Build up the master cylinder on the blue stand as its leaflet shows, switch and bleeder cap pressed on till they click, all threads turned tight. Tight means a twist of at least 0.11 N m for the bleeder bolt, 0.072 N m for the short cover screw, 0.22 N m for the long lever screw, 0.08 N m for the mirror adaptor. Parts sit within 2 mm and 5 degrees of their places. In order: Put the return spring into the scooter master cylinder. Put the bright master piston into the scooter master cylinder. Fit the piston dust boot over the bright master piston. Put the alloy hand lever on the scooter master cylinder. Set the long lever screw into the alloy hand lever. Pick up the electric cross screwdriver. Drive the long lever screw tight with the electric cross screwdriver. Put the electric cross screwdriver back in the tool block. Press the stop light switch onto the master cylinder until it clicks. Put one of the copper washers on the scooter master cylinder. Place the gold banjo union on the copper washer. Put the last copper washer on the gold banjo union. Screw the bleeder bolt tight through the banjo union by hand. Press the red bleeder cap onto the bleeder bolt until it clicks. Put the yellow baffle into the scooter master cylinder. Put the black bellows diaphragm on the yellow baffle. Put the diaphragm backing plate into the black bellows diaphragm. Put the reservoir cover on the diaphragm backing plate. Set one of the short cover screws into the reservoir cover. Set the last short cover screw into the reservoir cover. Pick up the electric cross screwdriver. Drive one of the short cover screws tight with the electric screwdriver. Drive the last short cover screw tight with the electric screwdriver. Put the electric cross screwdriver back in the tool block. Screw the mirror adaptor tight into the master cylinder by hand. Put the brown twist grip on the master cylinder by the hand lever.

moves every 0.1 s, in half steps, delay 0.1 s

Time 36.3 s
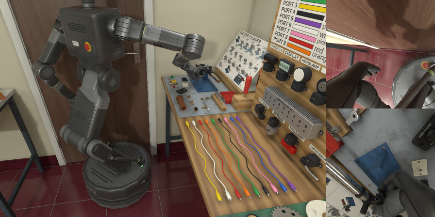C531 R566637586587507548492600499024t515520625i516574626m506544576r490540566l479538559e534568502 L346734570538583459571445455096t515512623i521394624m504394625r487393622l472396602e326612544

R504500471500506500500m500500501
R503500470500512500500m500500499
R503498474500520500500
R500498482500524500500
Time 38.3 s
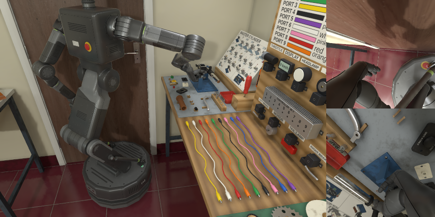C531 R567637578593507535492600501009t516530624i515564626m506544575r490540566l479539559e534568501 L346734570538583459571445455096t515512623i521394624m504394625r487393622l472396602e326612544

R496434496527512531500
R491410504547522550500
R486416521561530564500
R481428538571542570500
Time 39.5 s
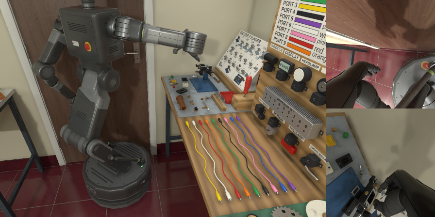C531 R555619603560580495497508600009t515530624i515564626m506544575r490540566l479539559e535565505 L346734570538583459571445455096t515512623i521394624m504394625r487393622l472396602e326612544

R481572597518548518500
R495588579509530509500
R506592562504516504500
R516588541
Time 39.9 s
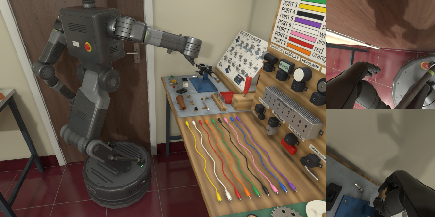C531 R553635619549586488522501598009t515530624i515564626m506544575r490540566l479539559e533576524 L346734571538583459571445455096t515512623i521394624m504394625r487393622l472396602e326612544

R521578528503502501500
R521558516
R516542510
R508520507
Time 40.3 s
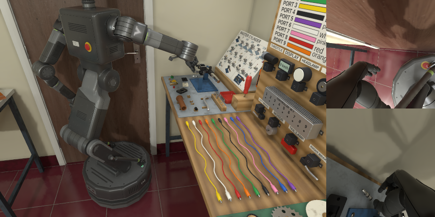C531 R556647623548587489523500597009t515530624i515564626m506544575r490540566l479539559e530582530 L346734570538583459571445455096t515512623i521394624m504394625r487393622l472396602e326612544

R504508503
R501500502
hold
hold
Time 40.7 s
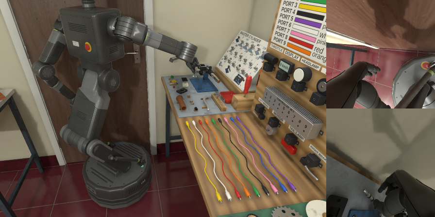C531 R557649623549587489522500597009t515530624i515564626m506544575r490540566l479539559e529583530 L346734570538583459571445455096t515512623i521394624m504394625r487393622l472396602e326612544

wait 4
R500516500
R498530501
R498536501498500501500
R499528503e494506510
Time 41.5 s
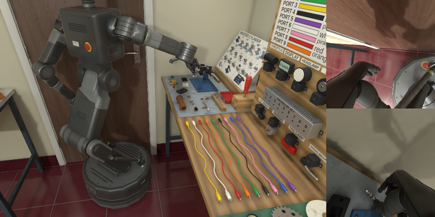C531 R556652623549587489522500597009t515530624i515564626m506544575r490540566l479539559e528585530 L346734570538583459571445455096t515512623i521394624m504394625r487393622l472396602e326612544

R501522502
R501516502
R499512503
hold
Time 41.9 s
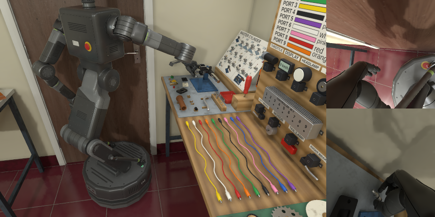C531 R556656622549587489522500597009t515530624i515564626m506544575r490540566l479539559e528585531 L346734570538583459571445455096t515512623i521394624m504394625r487393622l472396602e326612544

hold
Rt500501501i501496500
Rt500503501i501494500
Rt500504500i501493499
R501502502t500506500i501492500
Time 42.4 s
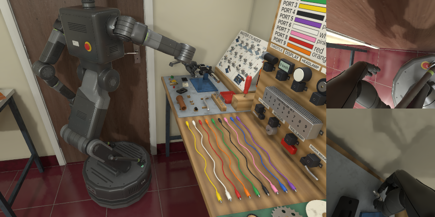C531 R556656623549587489522500597007t515531625i515561626m506544575r490540566l479539559e528585532 L346734570538583459571445455096t515512623i521394624m504394625r487393622l472396602e326612544

Rt500505500i501493500
Rt500501500i501496500
Rt500504498i501494497m500500499r500500499
Rt501507497i501492496m500500497r500500497l500500497
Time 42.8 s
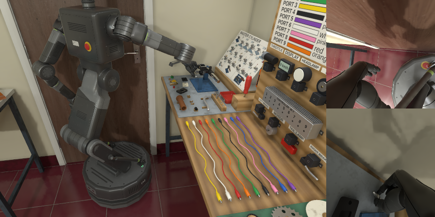C531 R556656623549587489522500597002t515533625i516557627m506544575r490540566l479539559e528585532 L346734570538583459571445455096t515512623i521394624m504394625r487393622l472396602e326612544

Rl501500497
Rt501509498i501491498m500500497r500500497
Rm500500497r500500497l501501498
Rm500500497l500500498
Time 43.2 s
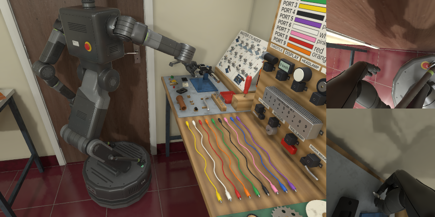C531 R556656623549587489522500597001t515534624i516556626m506544571r490540563l479539557e528585532 L346734570538583459571445455096t515512623i521394624m504394625r487393622l472396602e326612544

Rm500500497r500500497l500500498
Rm500500497r500500497l500500498
hold
Rm500500497r499501498l500501498
Re496510497
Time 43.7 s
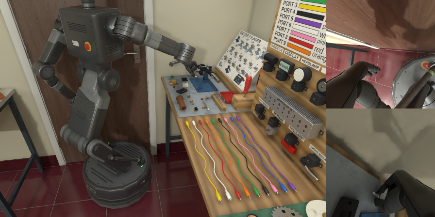C531 R556656623549587489522500597001t515534625i516556626m506544566r490540559l479540553e528585532 L346734570538583459571445455096t515512623i521394624m504394625r487393622l472396602e326612544

Re489526492
R501502502r500502499l500501500e480542487
Re476548487
Re472550489
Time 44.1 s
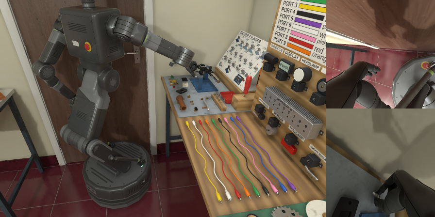C531 R556656623548587489522500597001t515534625i516556626m506544565r490542557l478541552e525592530 L346734570538583459571445455096t515512623i521394624m504394625r487393622l472396602e326612544

Re470548490
Re465548493
Re464548496
Re460548500
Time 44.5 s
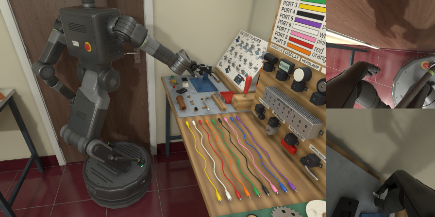C531 R556656623548587489522500597001t515534625i516556626m506544565r490543557l478541552e519601529 L346734570538583459571445455096t515512623i521394624m504394625r487393622l472396602e326612544

Re459548503
Re453546505
Re453546508
Re450544512
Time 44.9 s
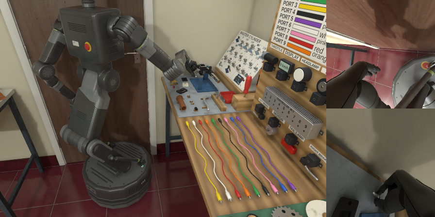C531 R556656623548587489522500597001t515534625i516556626m506544565r490543557l478541552e510610530 L346734570538583459571445455096t515512623i521394624m504394625r487393622l472396602e326612544

Re457536513
hold
hold
hold
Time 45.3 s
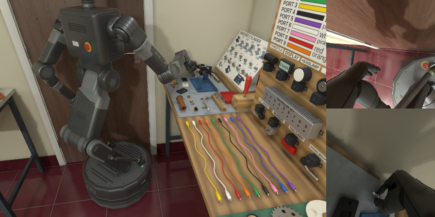C531 R556656623549587489522500597001t515534625i516556626m506544565r490543557l478541552e505614531 L346734570538583459571445455096t515512623i521394624m504394625r487393622l472396602e326612544

R502490499
R500474500500498500500
R493454499500496500500t502507498i501493497
R480442496500494500500t502505499i501495498m500500501r500499501
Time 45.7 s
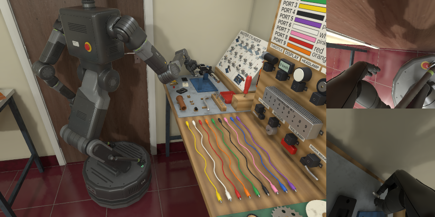C531 R556652623549587489521500598001t515534625i516556626m506544565r490543557l478541552e506613530 L346734570538583459571445455096t515512623i521394624m504394625r487393622l472396602e326612544

R462428483499490503500m500500502r500499502l501499501
R452420470499486503500t501506498r500499502l501499502
R445420453498480505500m500500502r500500502
R444428441498478505500
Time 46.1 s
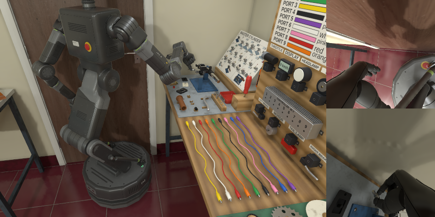C531 R547637617548587494512500599001t516534624i516556626m506544567r490541560l479540554e509612522 L346734570538583459571445455096t515512623i521394624m504394625r487393622l472396602e326612544

R442438428498476505500t500507498i501493498
R439446423500474504500t500508498m500500499r500500499
R440456416500472504500i501492497l500500499
R440462411499470503500t500509498i501491497m500500498r500500498
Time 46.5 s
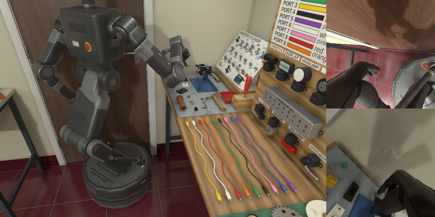C531 R535626602547588502495500600001t516534624i516556626m506544567r490542560l479540554e513608505 L346734570538583459571445455096t515512623i521394624m504394625r487393622l472396602e326612544

R443472408499470503500m500500498r500501498l500501498e503454385
R442480406499468503500e496442377
R446492406499470503500e490430373
R448502410498470501500e477430377
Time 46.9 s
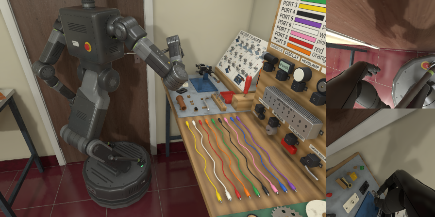C531 R524622584545589512474500597001t516535625i516556626m506544565r490542558l478541552e513597481 L346734570538583459571445455096t515512623i521394624m504394625r487393622l472396602e326612544

R453512414500470500500e445462389
R455520415502468499500e412492401
R462538414502470499500e401492404
R468554418501470497500e407474412
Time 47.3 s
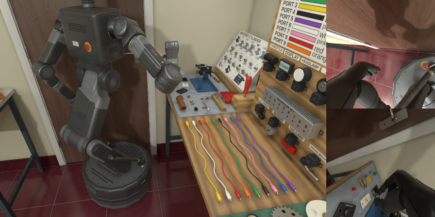C531 R515626567542588522455499589001t516535625i516556626m506544565r490542558l478541552e499592461 L346734570538583460571445455096t515512623i521394624m504394625r487393622l472396602e326612544

R479574426500474496500
R490588440500478496500t501506498i501494498
R502592459500482496500t501505498m500500501r500499501l500499501
R509588478499486498500m500500502r500499502l500499502
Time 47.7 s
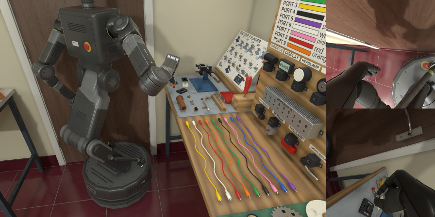C531 R512640555540587529442500582001t516534625i516556626m506544565r490542558l478541552e489588452 L346734570538583459571445455096t515512623i521394624m504394625r487393622l472396602e326612544

R511574490499492498500i501495498
R507556496t500507499
R503538501500498500500
R501524502
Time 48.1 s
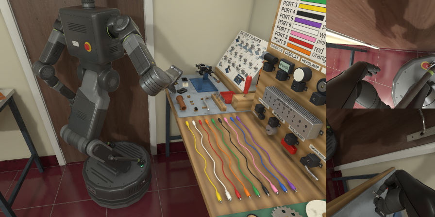C531 R514654553539587531438500579001t516534625i516556626m506544567r490541560l478540554e489588452 L346734570538583459571445455096t515512623i521394624m504394625r487393622l472396602e326612544

R501514502
hold
hold
R499500503t500505498m500499501r500500501l501500501
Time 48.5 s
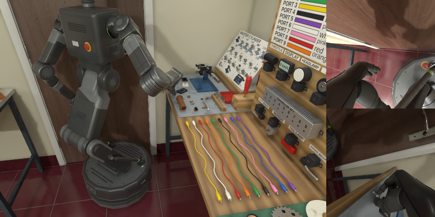C531 R514656553539587531438500578001t516534625i516556626m506544567r490541560l478540554e489589452 L346734570538583459571445455096t515512623i521394624m504394625r487393622l472396602e326612544

Rt500502499i500497499
Rt500499500i500501500m500500499r500500499l500500499
Rm500501499r500500499l499500499
Rt500499500i500502500
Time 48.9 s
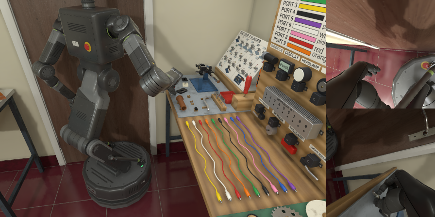C531 R514656553539587531438500578003t516533625i516557626m506544567r490541559l478540554e489589452 L346734570538583459571445455096t515512623i521394624m504394625r487393622l472396602e326612544

Rt501498500i500502500
Rt500497500i499504500
Rt500494500i499506500m500499503r500500502l501499502
Rm500498504r500500503l501499504
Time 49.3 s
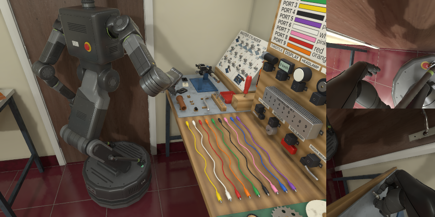C531 R514656553539587531438500578008t515530625i515561626m506544568r490541560l478540554e489589452 L346734570538583459571445455096t515512623i521394624m504394625r487393622l472396602e326612544

Rm500499505r500500503l501499504
Rt500500499r499500503l500500503
R499496503m500500502l500500502
R499488503t500502500m500500502r500500502
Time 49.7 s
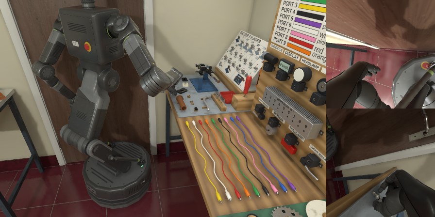C531 R514656553539587531438500578011t515528624i515564626m507543573r490541564l478539559e489589452 L346734570538583459571445455096t515512623i521394624m504394625r487393622l472396602e326612544

R499480503
R499474503r500499501
R499474503r500499501
R499476503
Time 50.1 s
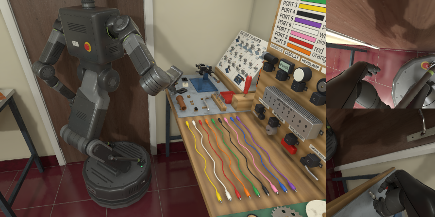C531 R514652553539587531438500578010t515529625i515564626m507543574r490540565l478539559e490587451 L346734570538583459571445455096t515512623i521394624m504394625r487393622l472396602e326612544

R502482504
hold
hold
R499498503
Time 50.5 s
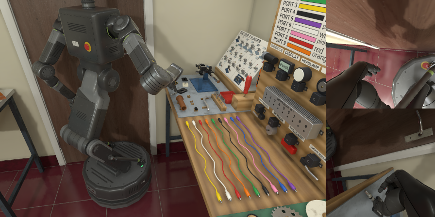C531 R514650553539587531438500578010t515529625i515564626m507543574r490540566l478539559e490586451 L346734570538583459571445455096t515512623i521394624m504394625r487393622l472396602e326612544

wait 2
Rt499495501i499507501
Rt499482502i499521502
Rt499468501i499533500
Rt500466498i500531497
Rt500476496i501520496
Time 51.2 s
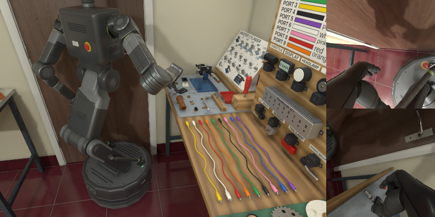C531 R514650553539587531438500578048t514505626i514592627m507543574r490540566l478539559e490586451 L346734570538583459571445455096t515512623i521394624m504394625r487393622l472396602e326612544

hold
Rt501496499
hold
hold
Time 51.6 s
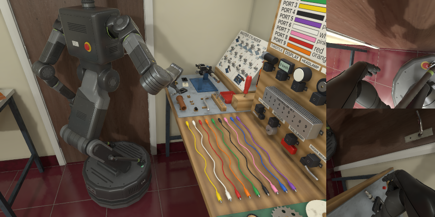C531 R514650553539587531438500578071t515488623i515605624m507543574r490540566l478539559e490586451 L346734570538583459571445455096t515512623i521394624m504394625r487393622l472396602e326612544

hold
R504498503496504529500t499503501i500497501e519496506
R505498502494510559500t499508501i500491501
R510494502493526584500t500511501i500488501
R507494501493544589500t500512500i500488497
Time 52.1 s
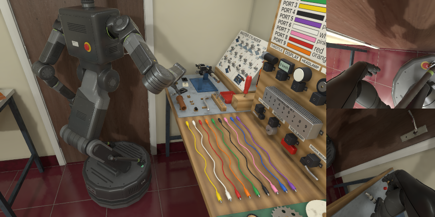C531 R514650552518595527443488581062t515494624i515597626m507543574r490540566l478539559e496586454 L346734570538583459571445455096t515512623i521394624m504394625r487393622l472396602e326612544

R504494498489566577500t500510497i500489490
R499496498484582562500t500510491i501487483e491478482
R496498497480584541500t501512483i501489486
R497498499479574526500t501509485i502490492e486470476
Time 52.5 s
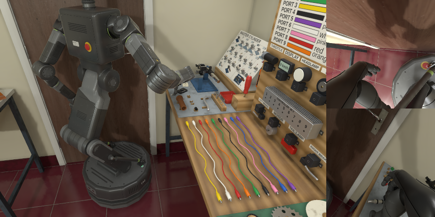C531 R513649551481596520494478597038t515509619i516579612m507543574r490540566l478539559e496583453 L346734570538583459571445455096t515512623i521394624m504394625r487393622l472396602e326612544

R496498502481570521500t500510491i501490498e448520481
R497500504481572516500t500511497i501489500e403578493
R496500502480576514500t501511499i500495500e381604508
R498498501479584511500t501509500i500495500
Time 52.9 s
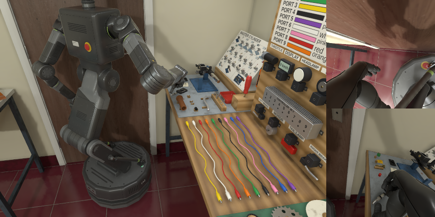C531 R513650551477596518542493590018t516522607i517567608m507543574r490540566l478539559e481593451 L346734570538583459571446455096t515512623i521394624m504394625r487393622l472396602e326612544

R498500501477594512500t501506500i500497500
R498502501476604510500t500495500
R499502503477608507500t500495500i500499500
R496502502478608504500t500501500
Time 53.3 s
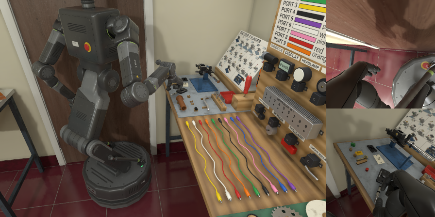C531 R512650550481597518588508547013t517526607i518564608m507543574r490540566l478539559e460615466 L346734570538583459571445455096t515512623i521394624m504394625r487393622l472396602e326612544

R494504501480608501500t500504500e445572614
R492506502485608496500t500505500e485548590
R494508501491606491500t500501499i500498499e515530566
R495510498497600486500i500500499e502528566
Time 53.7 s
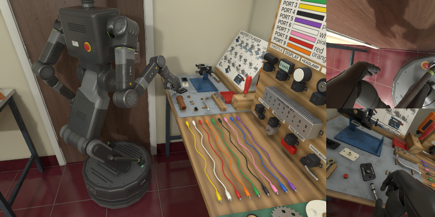C531 R512651550495598517596510475010t517529607i518564608m507543574r490540566l478539559e454626485 L346734570538583459571445455096t515512623i521394624m504394625r487393622l472396602e326612544

R495512498503586483500t500500499i500499499e472522565
R494512501504568482500t501501500i500501500e457516557
R494510501505546484500
R496508502504528487500t500501501
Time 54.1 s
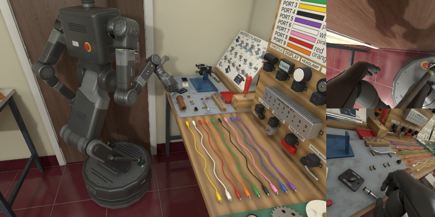C531 R511653550516597518569502428009t518530606i518563607m507543574r490540566l478539559e448629496 L346734570538583459571445455096t515512623i521394624m504394625r487393622l472396602e326612544

R500506500501514493500
hold
hold
R501500502
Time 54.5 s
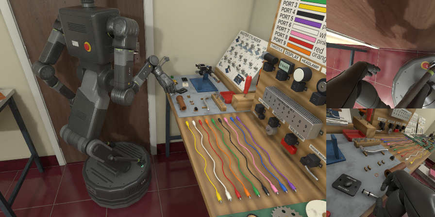C531 R511653550522596517562500422008t517530607i518564607m507543574r490540566l478539559e446630497 L346734570538583459571445455096t515512623i521394624m504394625r487393622l472396602e326612544

hold
R500512500
R498528496
R498534496
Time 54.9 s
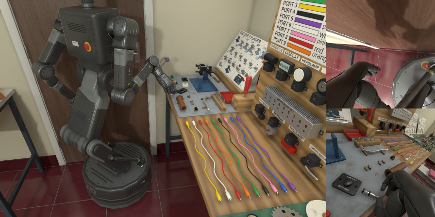C531 R511656549522596517563500422008t517530607i518564607m507543574r490540566l478539559e445629496 L346734570538583459571445455096t515512623i521394624m504394625r487393622l472396602e326612544

R499528498
R502522499
R503518501
hold
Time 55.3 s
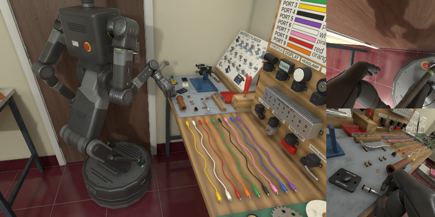C531 R511661549522596517563500422008t517530607i518564607m507543574r490540566l478539559e444629495 L346734570538583459571445455096t515512623i521394624m504394625r487393622l472396602e326612544

R501504502
Ri500500501
R501500502
hold
Rt500504500i500496501
Rt500505499i500495500
hold
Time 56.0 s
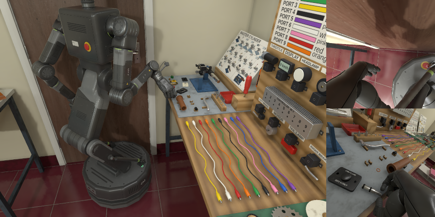C531 R511661549522596517563499422005t517532607i518562608m507543574r490540566l478539559e444629495 L346734570538583459571445455096t515512623i521394624m504394625r487393622l472396602e326612544

Ri501495500
Rt500501500i500495500
Rt500501500i500495500
Rt500502500i500495500
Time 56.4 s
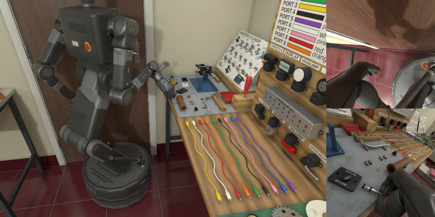C531 R511661549522596517563500422000t517535606i519556608m507543574r490540566l478539559e444629495 L346734570538583459571445455096t515512623i521394624m504394625r487393622l472396602e326612544

Rt500500499i500499499
Rt501502498i501498498m500500498r500500499l501500499
Rt501505497i501496497m500500497r500500497l501500497
Rt500503498i500498499m500500497
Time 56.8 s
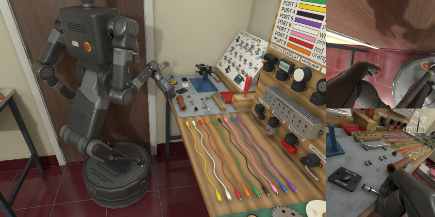C531 R511661549522596517563500422000t518535606i519555607m507543573r490540565l479539559e444629495 L346734570538583459571445455096t515512623i521394624m504394625r487393622l472396602e326612544

Rt500502500i500499500m500500497r500500497l501500497
Rm500500497r500500497l500500498
Rm500500497l500501498
Ri500498500m500500497r500501498
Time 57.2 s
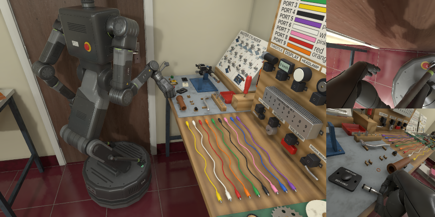C531 R511661549522596517563500422000t518536606i519554607m507543569r490540561l479539555e444629495 L346734570538583459571445455096t515512623i521394624m504394625r487393622l472396602e326612544

hold
hold
R501492502
R504482503e506500495
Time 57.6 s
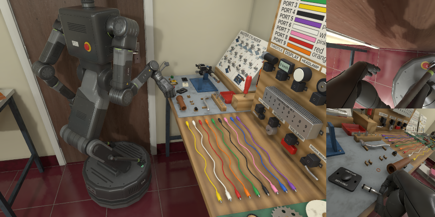C531 R511661549522596517563500422000t518536606i519554607m507543567r490541560l479540554e444629495 L346734570538583459571445455096t515512623i521394624m504394625r487393622l472396602e326612544

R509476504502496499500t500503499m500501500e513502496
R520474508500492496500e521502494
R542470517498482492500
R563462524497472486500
